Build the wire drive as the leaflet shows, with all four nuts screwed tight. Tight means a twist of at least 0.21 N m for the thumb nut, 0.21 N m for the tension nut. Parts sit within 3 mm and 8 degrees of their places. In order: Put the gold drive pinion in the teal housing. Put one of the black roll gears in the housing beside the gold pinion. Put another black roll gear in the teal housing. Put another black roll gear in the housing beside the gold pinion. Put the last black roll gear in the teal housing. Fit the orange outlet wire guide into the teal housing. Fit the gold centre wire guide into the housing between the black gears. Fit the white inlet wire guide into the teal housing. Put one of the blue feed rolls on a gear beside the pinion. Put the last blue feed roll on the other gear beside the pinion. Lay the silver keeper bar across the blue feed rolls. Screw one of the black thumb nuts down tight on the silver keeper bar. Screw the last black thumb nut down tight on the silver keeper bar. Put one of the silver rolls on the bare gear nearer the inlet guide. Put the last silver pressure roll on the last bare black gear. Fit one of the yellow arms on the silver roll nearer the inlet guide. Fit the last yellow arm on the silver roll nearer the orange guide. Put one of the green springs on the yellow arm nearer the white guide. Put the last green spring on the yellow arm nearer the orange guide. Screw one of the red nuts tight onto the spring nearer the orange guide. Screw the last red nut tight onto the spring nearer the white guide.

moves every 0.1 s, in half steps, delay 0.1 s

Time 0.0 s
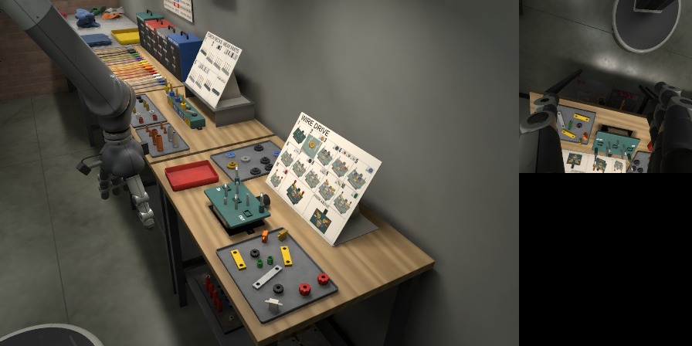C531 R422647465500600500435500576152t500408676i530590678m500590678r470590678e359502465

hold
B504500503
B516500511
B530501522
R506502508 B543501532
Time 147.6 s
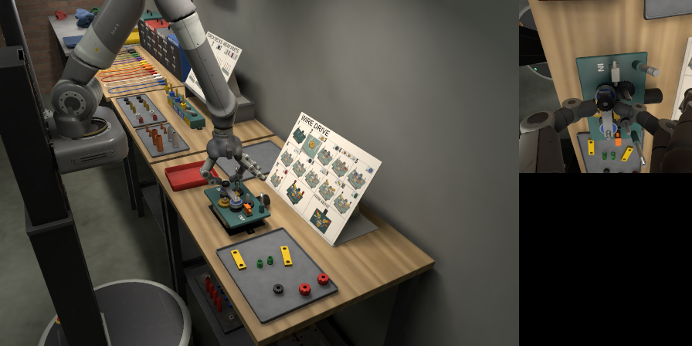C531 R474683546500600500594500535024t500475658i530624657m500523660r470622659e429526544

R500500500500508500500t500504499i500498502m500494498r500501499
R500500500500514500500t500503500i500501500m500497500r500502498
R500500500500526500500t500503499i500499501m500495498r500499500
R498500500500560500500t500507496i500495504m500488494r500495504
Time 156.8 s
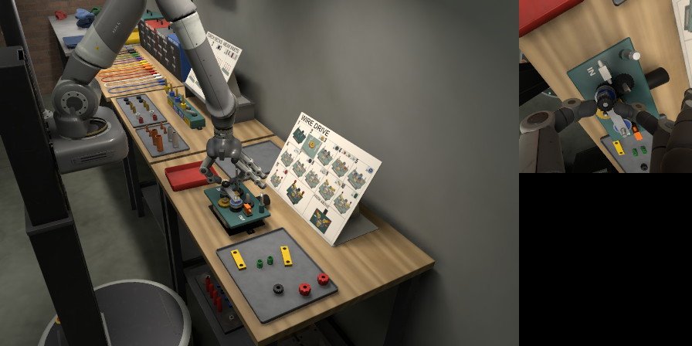C531 R474684546500600500600500494021t500477658i530624657m500521660r470625657e429527548

R500500500500520500500t500501499m500496498
R500500500500554500500t500506496i500496503m500487493r500497503
R500502500500588500500t500511493i500493506m500479488r500493506
R498500500500602500500t500514492i500493506m500477486r500492507
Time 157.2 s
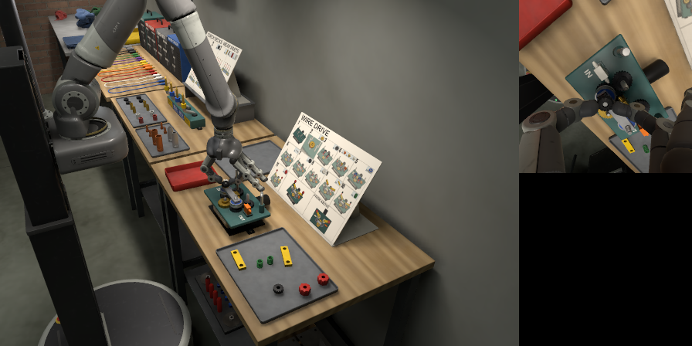C531 R474684546500600500593500464020t500477658i530622659m500520661r470623658e428527552

R498500500500604500500i500492506m500476486r500492506
R498500500500604500500t500515492i500492506r500492506
R498500500500604500500i500492506r500492506
R498500500500602500500i500492505r500492505
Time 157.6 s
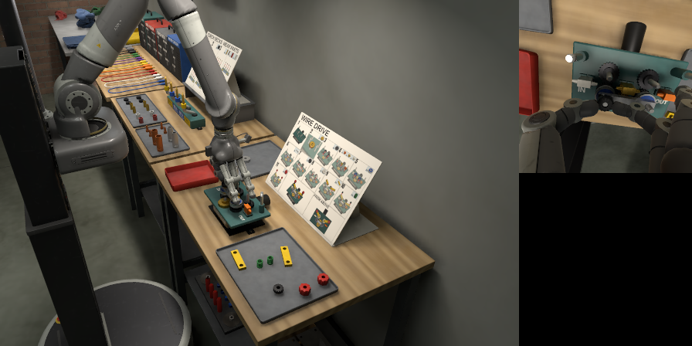C531 R474684546500600500539500408020t500477658i530613666m500520661r470613666e428529561

R498500500500604500500i500492505r500493505
R500500500498604500500
R502502502498596500500i500493504r500496502
R500502502500560500500t500515491r500501499
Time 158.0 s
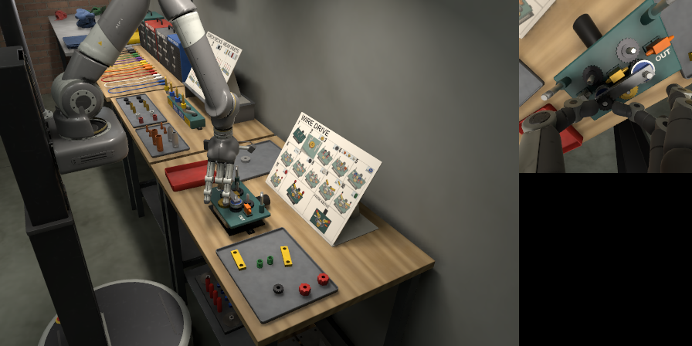C531 R474684546500600500463500407019t500477659i530605672m500520661r470606671e426532571

R498500502500522500500
Ri500497501m500476486r500498501
hold
R500502502500506500500i500497501
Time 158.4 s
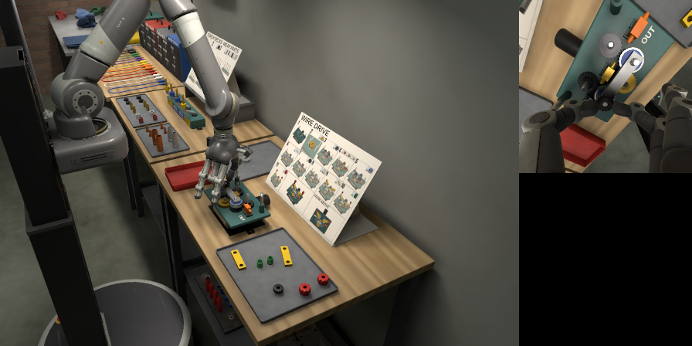C531 R474684546500600500447500415020t500477659i530599675m500520661r470605672e426532572

R500502502500538500500i500496501r500497502
R500502502500572500500
R500502502500586500500
R500500500500582500500r500500499
